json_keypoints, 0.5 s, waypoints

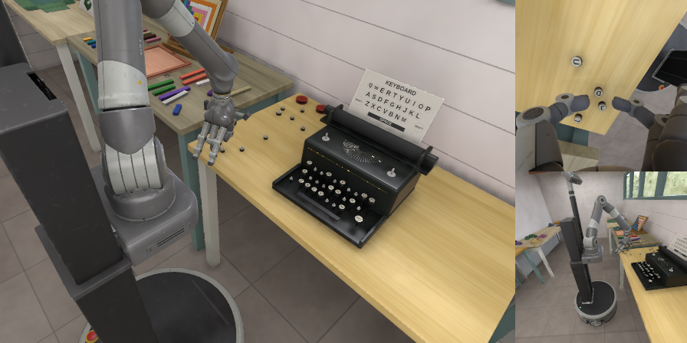R 444 201 37, -5 -3 -100, -92 -38 6, 35, tips 0 -30 158, 30 124 157, 0 28 160, -30 122 159. Base. Camera -136 -575 784, 52 53 -67, 74 -67 5
{"arm": {"points": [449.9, 204.8, 156.8, 469.0, 211.3, 35.4, 418.5, 190.4, 38.7], "thumb": [0.0, -30.4, 157.9], "index": [30.3, 124.4, 157.0], "middle": [0.0, 27.7, 160.2], "ring": [-30.3, 122.5, 159.0]}, "base": [0.0, 0.0, 0.000]}

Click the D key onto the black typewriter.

{"arm": {"points": [450.8, 204.2, 154.8, 469.9, 211.5, 33.5, 419.7, 190.5, 36.5], "thumb": [0.0, -30.2, 157.8], "index": [30.3, 124.5, 157.2], "middle": [0.0, 28.4, 160.1], "ring": [-30.3, 124.9, 156.7]}}
